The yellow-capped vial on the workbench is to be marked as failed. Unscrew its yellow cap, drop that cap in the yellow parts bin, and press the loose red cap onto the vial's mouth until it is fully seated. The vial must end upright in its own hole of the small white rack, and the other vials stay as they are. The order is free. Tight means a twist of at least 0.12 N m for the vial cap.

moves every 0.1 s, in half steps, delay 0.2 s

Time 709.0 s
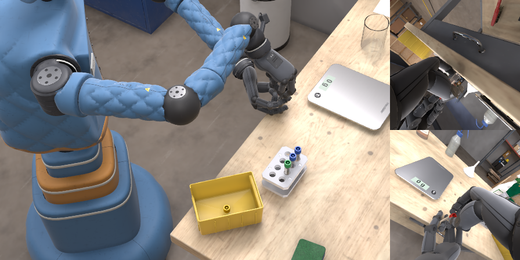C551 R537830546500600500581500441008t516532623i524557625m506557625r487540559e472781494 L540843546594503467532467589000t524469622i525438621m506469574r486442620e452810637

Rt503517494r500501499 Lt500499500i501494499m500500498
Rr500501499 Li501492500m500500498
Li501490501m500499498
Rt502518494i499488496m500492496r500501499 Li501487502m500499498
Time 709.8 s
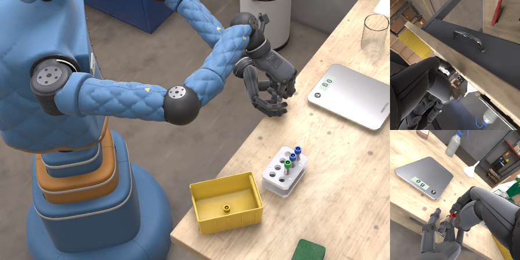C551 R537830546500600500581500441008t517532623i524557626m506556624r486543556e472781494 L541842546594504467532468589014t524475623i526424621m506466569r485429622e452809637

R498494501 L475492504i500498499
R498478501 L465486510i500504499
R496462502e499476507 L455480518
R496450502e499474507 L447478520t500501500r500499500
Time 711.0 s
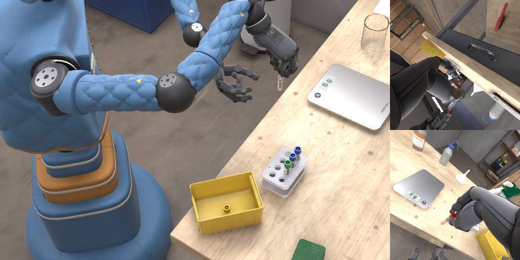C551 R537804541501600500581500441008t516532623i524556625m506556624r486543556e470769493 L516832555594503467532467589020t523479624i527420621m506465566r485426622e452803661

R493496411
R492498413
R492498413e470508448
R493498413e465506448
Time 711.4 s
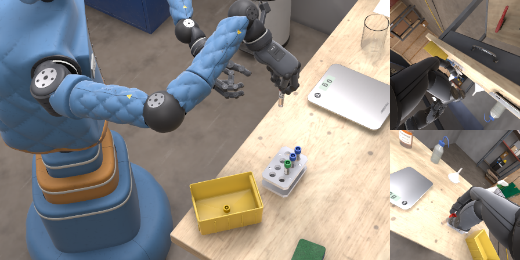C551 R536802522500600500581500441008t517532623i524556625m506556624r486543556e464770479 L512831556594503467532467589020t523479624i527420621m506465566r485426622e451802664

R493496411e464508451 L497496504
R492496413
R493496415
R494502417
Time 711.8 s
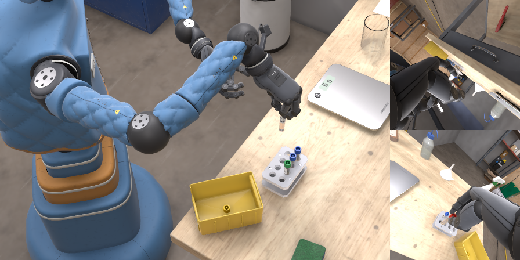C551 R535802503500600500581500441008t517532623i524556625m506556624r486543556e455772466 L512830556594503467532467589020t523479624i527420621m506465566r485426622e451802664

R494510426
R494520447
R495528466
R496534484
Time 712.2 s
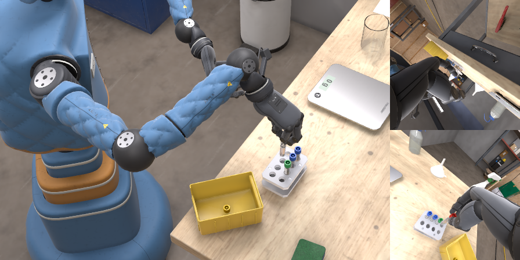C551 R533804483500600500581500441008t517532623i524556625m506556624r486543556e447776457 L512830556594503467532467589020t523479624i527420621m506465566r485426622e451802664

R496538493
R498536501
R496530502
R496514502
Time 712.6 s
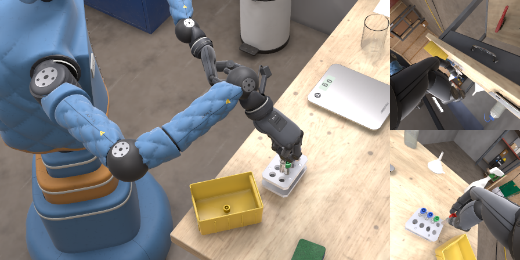C551 R533812479500600500581500441008t517532623i524556625m506556624r486543556e445780455 L512830556594503467532467589020t523479624i527420621m506465566r485426622e451802664

R496502502
hold
hold
hold
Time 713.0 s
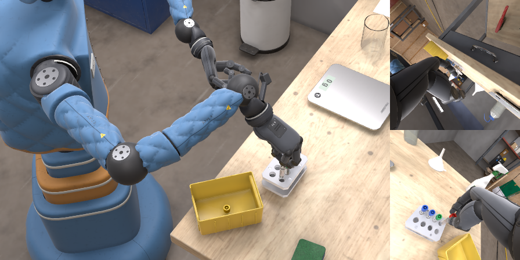C551 R533816479500600500581500441008t517532623i524556625m506556624r486543556e445781454 L512830556594503467532467589020t523479624i527420621m506465566r485426622e451802664

hold
L497496499
hold
hold
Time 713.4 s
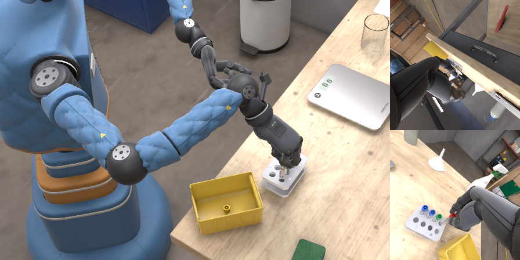C551 R533816479500600500581500441008t517532623i524556625m506556624r486543556e445781454 L512830556594503467532467589020t523479624i527420621m506465566r485426622e451802664

hold
R496498502501500497500
R496502500
R495504498500500496500
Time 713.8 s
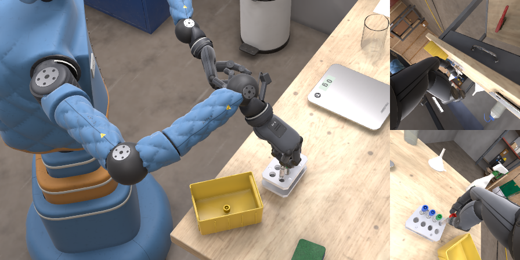C551 R533816479500600500581500441008t517532623i524556625m506556624r486543556e445780454 L512830556594503467532467589020t523479624i527420621m506465566r485426622e451802664

R496502500502500495500t502520493
R496502502e496496497
R496502502
R496504502 L496496502
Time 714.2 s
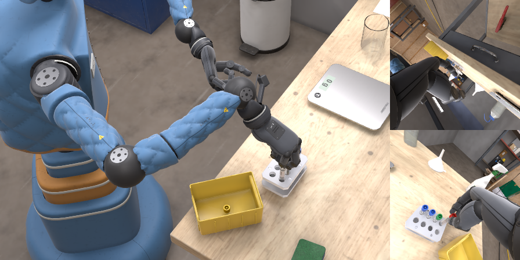C551 R533817479503600501581498441008t517532623i524556625m506556624r486543556e443781453 L512830556594503467532467589020t523479624i527420621m506465566r485426622e451802664

R496506502
R498506501
R498508501
R496510502
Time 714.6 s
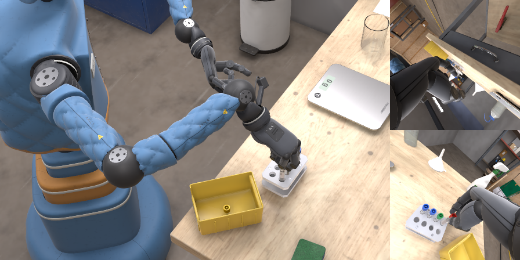C551 R533818479504600501581498441008t516532623i524556625m506556624r486543556e443781453 L512830556594503467532467589020t523479624i527420621m506465566r485426622e451802664

R496510502
R498508501
R498508501
R496508502
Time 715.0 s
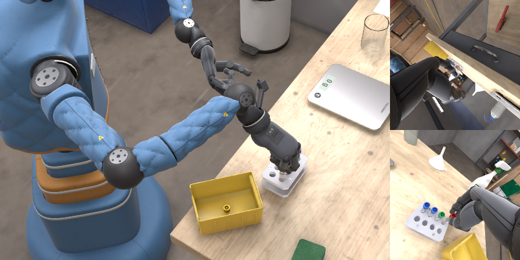C551 R533821479504600501581498441008t516532623i524556625m506556624r486543556e443782453 L512830556594503467532467589020t523479624i527420621m506465566r485426622e451802664

R496506502
R496502502
hold
hold
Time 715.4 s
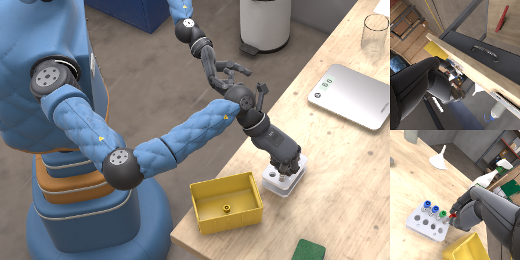C551 R533824479504600501581498441008t516532623i524556625m506556624r486543556e442783452 L512830556594503467532467589020t523479624i527420621m506465566r485426622e451802664

hold
R497500504
R497506504
R496508502
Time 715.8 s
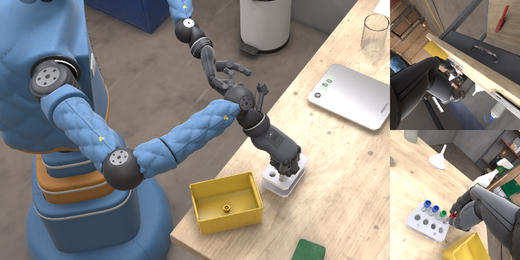C551 R533824479504600501581498441008t516532623i524556625m506556624r486543556e443783452 L512830556594503467532467589020t523479624i527420621m506465566r485426622e451802664

R498506501
R498504501
R496504502
R496502502
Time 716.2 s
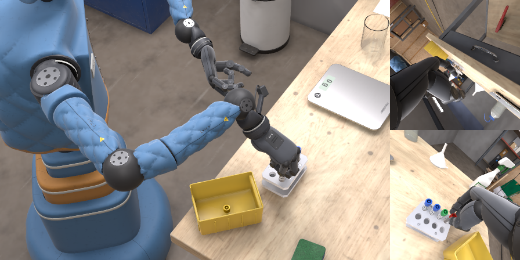C551 R533826479504600501581498441008t516532623i524556625m506556624r486543556e442783452 L512830556594503467532467589020t523479624i527420621m506465566r485426622e451802664

R496500502t504520493m500493497
R498498501
R498498501
hold
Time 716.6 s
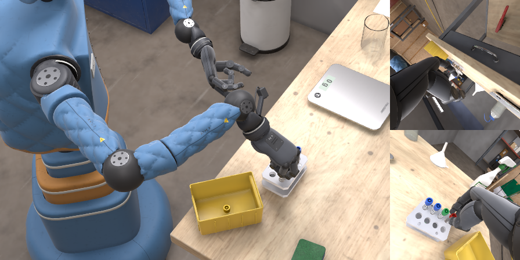C551 R533827479504600501581498441008t517532623i524556625m506556624r486543556e442784452 L512830556594503467532467589020t523479624i527420621m506465566r485426622e451802664

hold
Rt502510497i500494498m500496498
Rt499500500i500499500m500499500
Rt500499500i500501500m500501500
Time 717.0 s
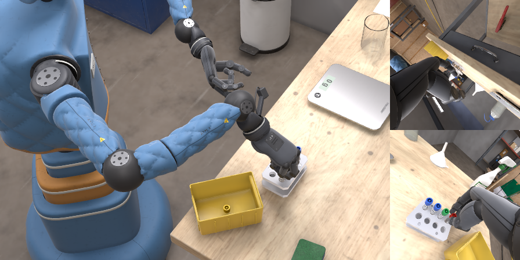C551 R533827479504600501581498441008t517533623i524556625m506556625r486543556e442784452 L512830556594503467532467589020t523479624i527420621m506465566r485426622e451802664

Rt500499500i500501500m500502500
Rt500499500i500502500m500503500
Rt500498500i500503500m500503500
Rt500492500i501512500m500511500r500499504
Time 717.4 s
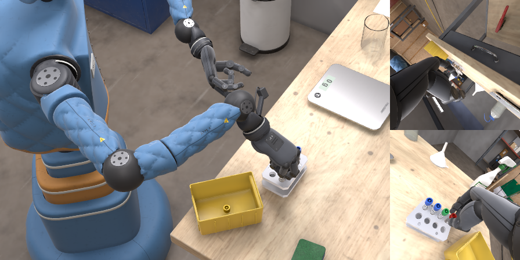C551 R533827479504600501581498441012t517530624i524558625m506558625r486543556e442784452 L512830556594503467532467589020t523479624i527420621m506465566r485426622e451802664

Rt500488500i501515499m500514500r500497506
Rt500492500i501511499r500497507
Rt500497500r500499506
hold
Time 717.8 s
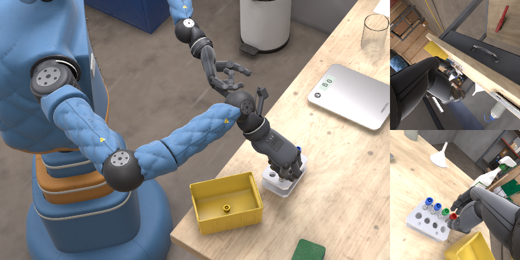C551 R533828479504600501581498441034t516521624i526571625m506571625r487541561e442784452 L512830556594503467532467589020t523479624i527420621m506465566r485426622e451802664

Rr500501502
Rr500500501
Rr500500501
hold
hold
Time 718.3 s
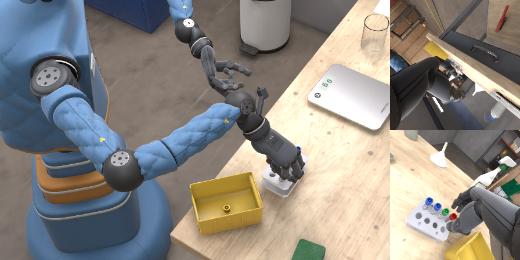C551 R533828479504600501581498441038t516520624i526574624m506574625r487540566e442784452 L512830556594503467532467589020t523479624i527420621m506465566r485426622e451802664

R496486502
R496470502
R495458503
R494454501
R489448501
